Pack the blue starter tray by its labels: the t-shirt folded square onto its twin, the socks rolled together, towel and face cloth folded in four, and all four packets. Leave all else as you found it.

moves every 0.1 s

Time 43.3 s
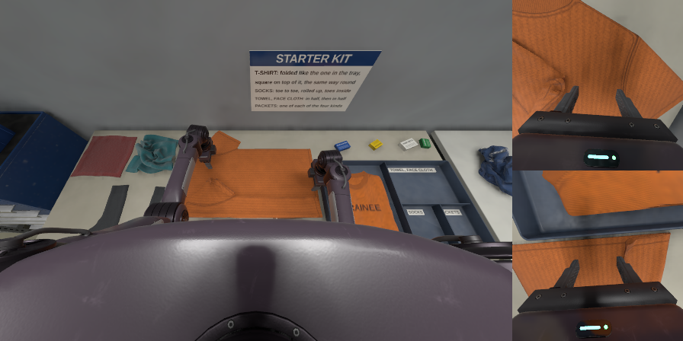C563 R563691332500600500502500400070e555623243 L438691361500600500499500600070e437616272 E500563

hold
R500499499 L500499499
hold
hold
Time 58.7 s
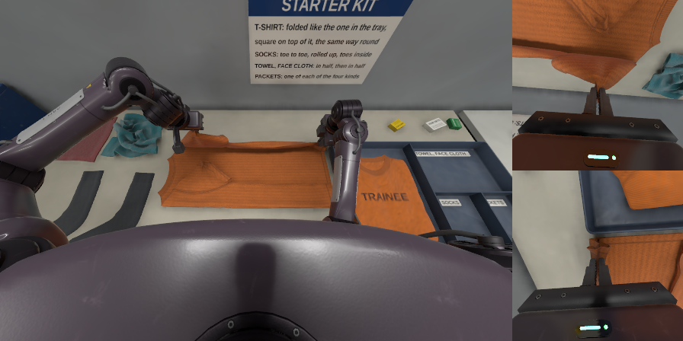C563 R563649358500598518501518402004e551620263 L441622353499588548400500499004e381569281 E500563

R501501488506500500500 L501511462e486485485
R500501488506500500500 L501515463e487486485
R500502488506500500500 L500517464e489489485
R501503489506500500500 L501517465
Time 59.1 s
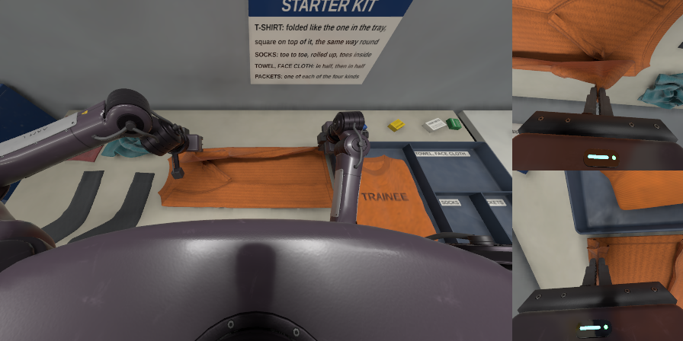C563 R563650353500596527501527404004e550622254 L441629337499588548400500499004e375563274 E500563

R501503489507500500500 L501518466501500500500
R500504489508500500500 L501520466
R500505489508500500500 L501521467502500500500
R501506490508500501500 L501523469502500500500
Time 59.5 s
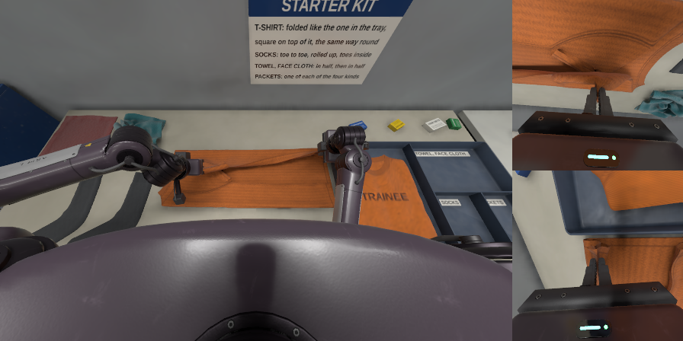C563 R563652350500593537501537407004e548623244 L442636325499587550400500498004e372564266 E500563

R501507491508500501500 L501523473502500500500
R501507493507500500500 L501521478503501500500
R500506494506500500500 L502519481504501500500
R500506495506500500500 L502517485504500499500
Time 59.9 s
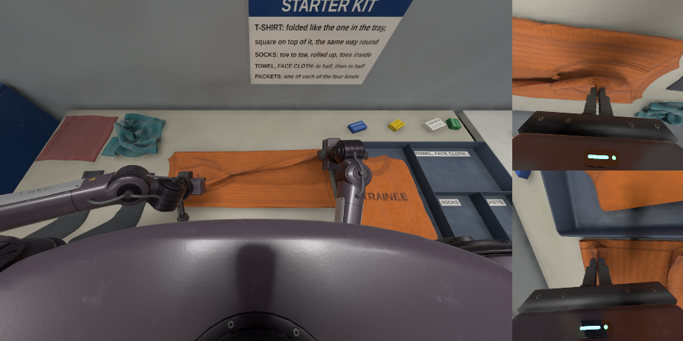C563 R563655347499588547501547412004e547623235 L442647314499584554400500499004e369563256 E500563

R501506496505500500500 L501514488505500499500
R501506497504500500500 L501512491505500500500
R501506497504500500500 L500512492505500500500
R501506497504500500500 L500512493506500500500
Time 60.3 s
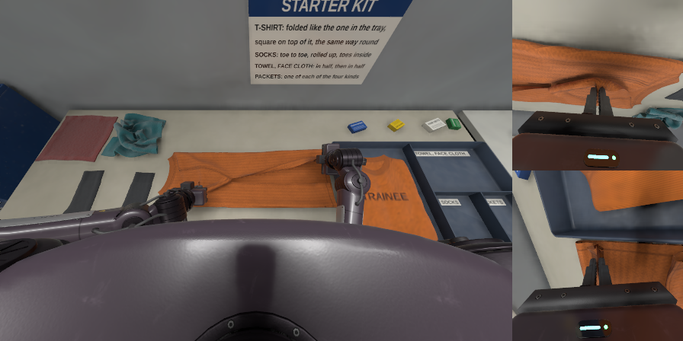C563 R563658346499585552501552415004e547622230 L442653310499581558400500498004e368565252 E500563

R501507497504500500500 L499513492506500500500
R501507497504500500500 L500513492506500500500
R501505497 L500508495
R501502498501500500500 L500503498502500501500
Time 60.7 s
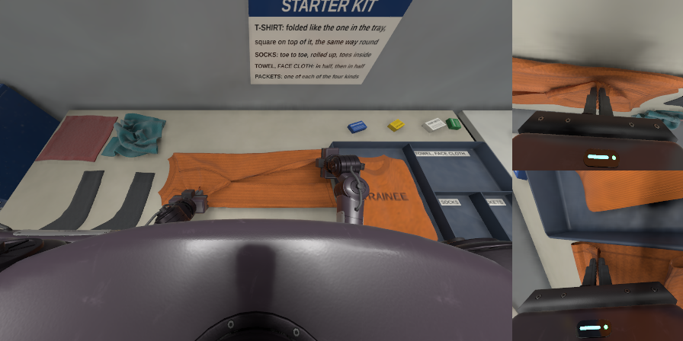C563 R563660345499583556501556417004e548622226 L442658307499577564400500499005e370572254 E500563

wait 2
L500499499
hold
R501500500
hold
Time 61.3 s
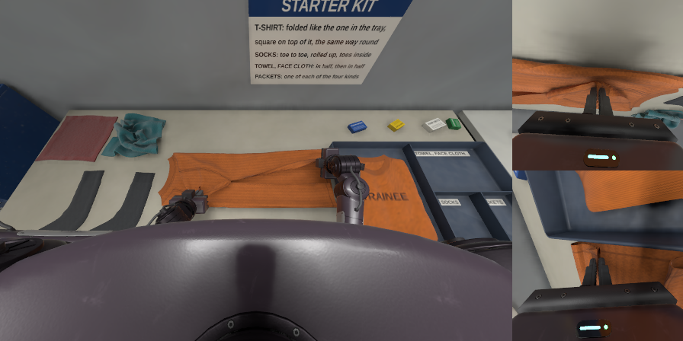C563 R563660345499583556501556417004e548622226 L442658307499577564400500499005e371573254 E500563

R502500500
hold
hold
hold
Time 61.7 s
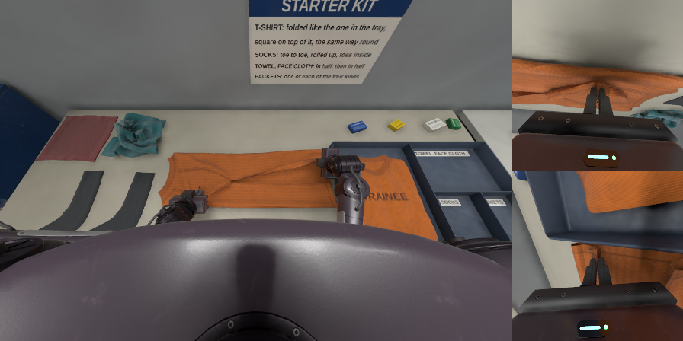C563 R564661345499583556501556417004e548622226 L442658307499577564400500499005e371573254 E500563

R500497500499500500500 L501492502498500500500
R500495501497500500500 L501484505497500500500
R501494502496500500500 L501482507496500500500
R501495502496500500500 L502483507496500500500
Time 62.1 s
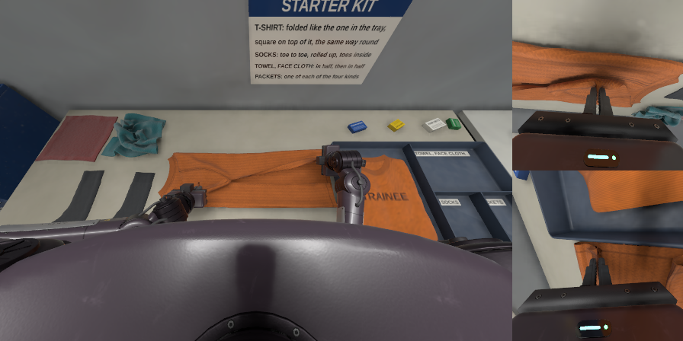C563 R564659346499585553501553415004e548622229 L442653310499579561400500499004e369567252 E500563

R501494502497500500500 L502484507496500500500
R500494501497500500500 L502484506496500500500
R501495502497500500500 L501484506496500500500
R501496503496500500500 L500485506496501500500
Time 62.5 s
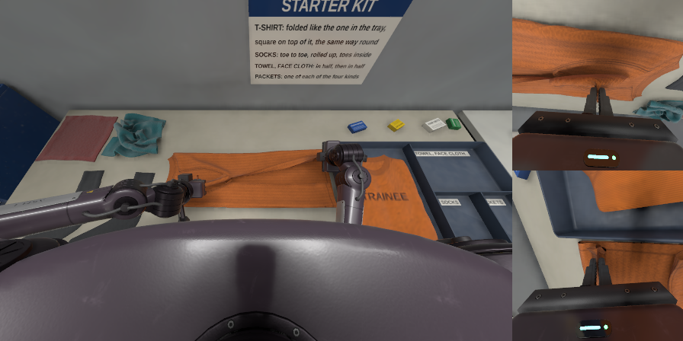C563 R564657347500588548501548412004e548623233 L442645314500582557400500499004e368562252 E500563

R501496503496500500500 L499486507496500500500
R500495502497500500500 L499487508496500500500
R500494503496500500500 L499483512496500501500
R501493506495500500500 L499476518496500501500
